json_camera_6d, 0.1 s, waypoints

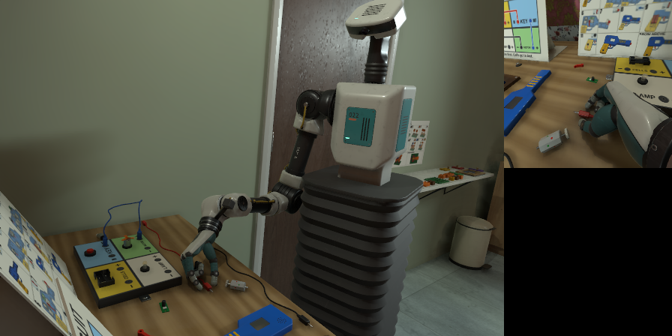R -116 290 877, 34 88 -34, -80 8 -59, 14, tips 15 27 124, 15 67 125, 6 44 74, -10 40 66, -21 40 60. Base. Camera 501, 7 -97 -22
{"arm": {"position": [-0.116, 0.290, 0.877], "rotation": [0.491, -0.475, -0.731, -0.804, 0.076, -0.590], "gripper": 0.014, "thumb": [0.015, 0.027, 0.124], "index": [0.015, 0.067, 0.125], "middle": [0.006, 0.044, 0.074], "ring": [-0.010, 0.040, 0.066], "little": [-0.021, 0.040, 0.060]}, "base": [0.000, 0.000, 0.000]}

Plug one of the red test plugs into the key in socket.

{"arm": {"position": [-0.116, 0.290, 0.877], "rotation": [0.490, -0.470, -0.734, -0.805, 0.080, -0.588], "gripper": 0.012, "thumb": [0.015, 0.029, 0.124], "index": [0.015, 0.065, 0.125], "middle": [0.006, 0.043, 0.074], "ring": [-0.010, 0.041, 0.065], "little": [-0.021, 0.040, 0.059]}, "base": [0.000, 0.000, 0.001]}
